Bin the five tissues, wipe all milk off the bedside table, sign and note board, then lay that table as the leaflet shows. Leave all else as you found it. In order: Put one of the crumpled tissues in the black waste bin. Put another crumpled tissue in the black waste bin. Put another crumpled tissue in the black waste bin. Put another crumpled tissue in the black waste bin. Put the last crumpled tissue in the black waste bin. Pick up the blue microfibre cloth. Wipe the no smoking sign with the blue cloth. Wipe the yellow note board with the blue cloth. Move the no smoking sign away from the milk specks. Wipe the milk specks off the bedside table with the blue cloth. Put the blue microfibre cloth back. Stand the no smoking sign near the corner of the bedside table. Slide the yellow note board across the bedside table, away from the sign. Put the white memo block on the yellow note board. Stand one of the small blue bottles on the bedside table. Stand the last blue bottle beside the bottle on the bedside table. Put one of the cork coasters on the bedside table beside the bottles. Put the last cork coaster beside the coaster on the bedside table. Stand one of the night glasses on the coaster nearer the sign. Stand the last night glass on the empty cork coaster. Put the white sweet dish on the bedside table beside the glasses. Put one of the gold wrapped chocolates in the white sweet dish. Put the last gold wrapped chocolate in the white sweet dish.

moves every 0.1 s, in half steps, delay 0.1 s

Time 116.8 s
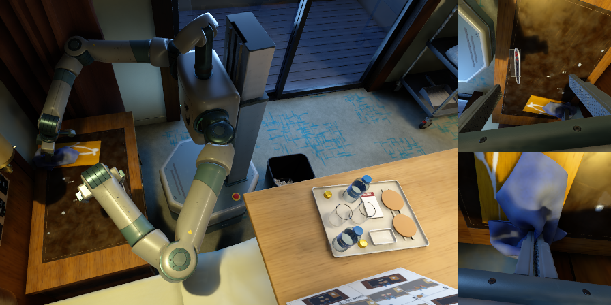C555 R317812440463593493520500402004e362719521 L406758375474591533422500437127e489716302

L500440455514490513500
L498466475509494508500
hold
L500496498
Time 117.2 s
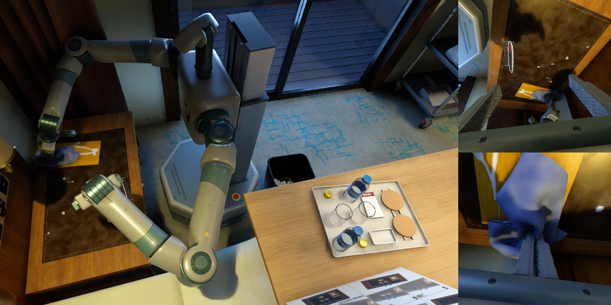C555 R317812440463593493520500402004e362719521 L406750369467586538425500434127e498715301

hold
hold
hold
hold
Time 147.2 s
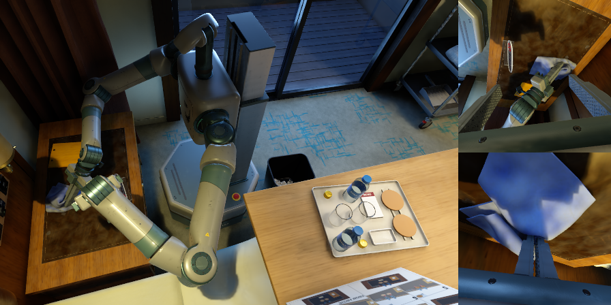C555 R352810385453573450572500431004e373756502 L405751369467586538425501433127e498715301

R488386534502508498500e472434511
R474394565505518497500e470436529
R459424604507530493500e474450552
R450452631508538491500e480464569
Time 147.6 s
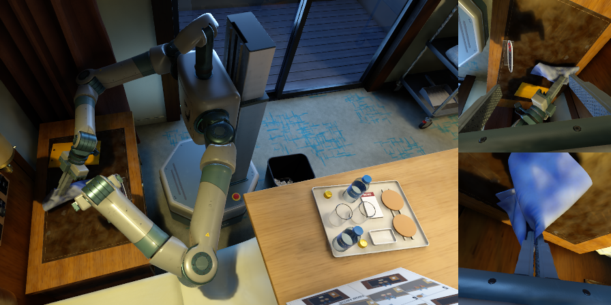C555 R349792394450575456566500425004e368746507 L406751369467586538425500433127e498715301

R449472651508544489500
R452478658508546489500
R459480663508548487500e493482586
R467482665508548487500
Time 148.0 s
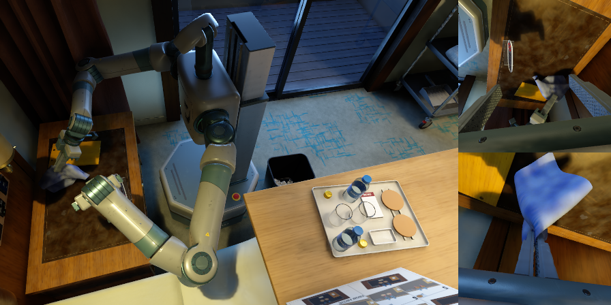C555 R341788420446580473545499411004e366742522 L406750369467586538425500433127e498715301

R477480666508550487500
R484480668506550487500
R495480668507550485500e508484591
R505480669505552485500e512482594
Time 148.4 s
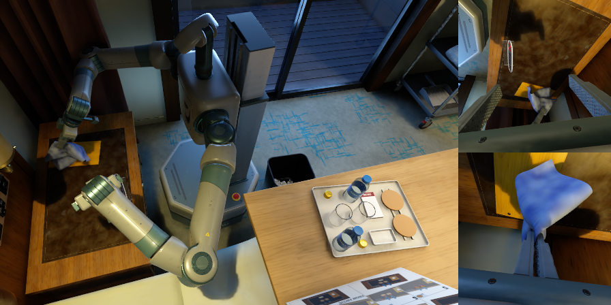C555 R339784448447585491518500402004e367739538 L406750369467586538425500433127e498715301

R515480667503552484500e513460598
R524478665503554484500e512432602
R530478654501552484500e515416600
R532480640500548486500e520426593
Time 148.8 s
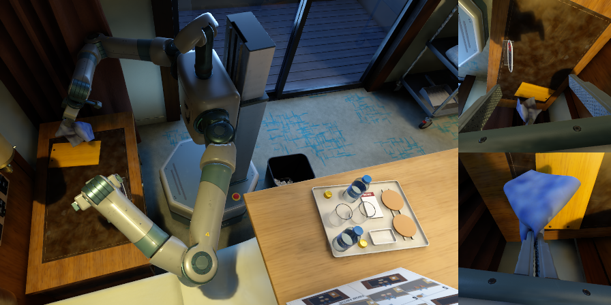C555 R343780475455589506488501401004e370730555 L406750369467586538425500433127e498715301

R529484611500538488500e521448575
R524488581500530490500e519472554
R514494547
hold
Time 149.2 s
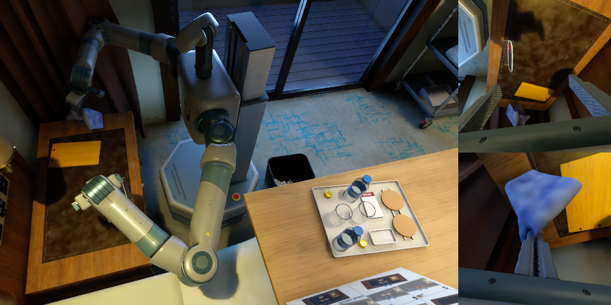C555 R347778491462592513469501405004e374723567 L406750369467586538425500433127e498715301

R503498507
R502498502
hold
hold
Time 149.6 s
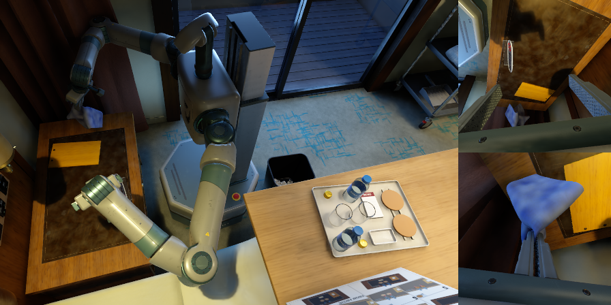C555 R348778492463592514469502405004e374723567 L406750369467586538425500433127e498715301

hold
hold
hold
hold
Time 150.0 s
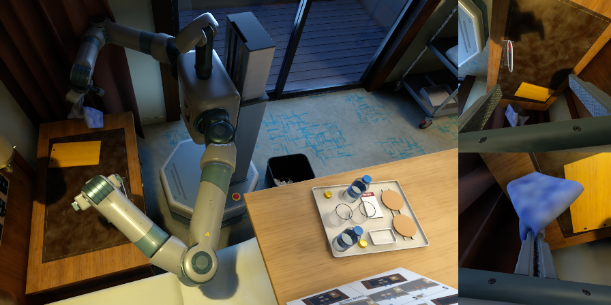C555 R348778492462592514469502405004e374723567 L406750369467586538425500433127e498715301

hold
hold
hold
hold
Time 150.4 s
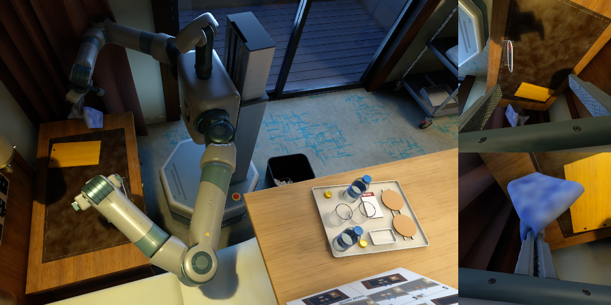C555 R348778492462592514469502405004e374723567 L406750369467586538425500433127e498715301

hold
hold
hold
hold
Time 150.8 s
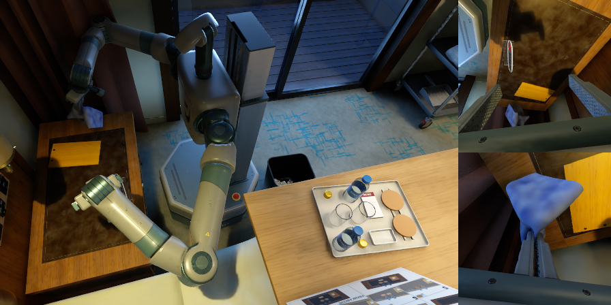C555 R348778492462592514469502405004e374723567 L406750369467586538425500433127e498715301

hold
hold
hold
hold
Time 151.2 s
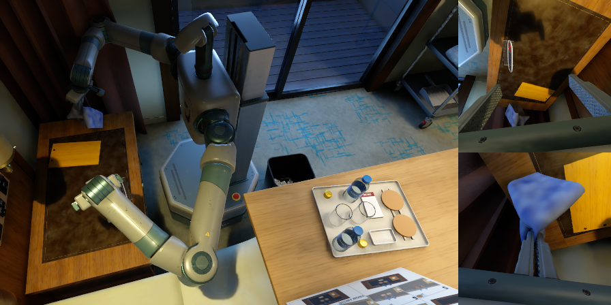C555 R348778492462592514469502405004e374723567 L406750369467586538425500433127e498715301

hold
hold
hold
hold
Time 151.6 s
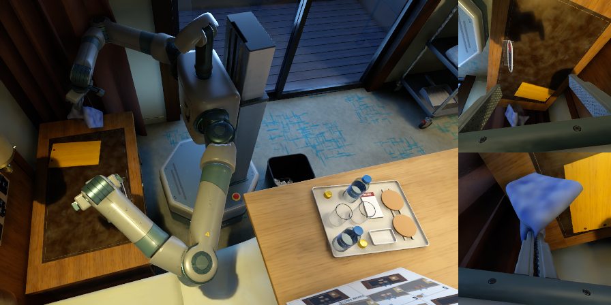C555 R348778492462592514469502405004e374723567 L406750369467586538425500433127e498715301

hold
hold
hold
hold
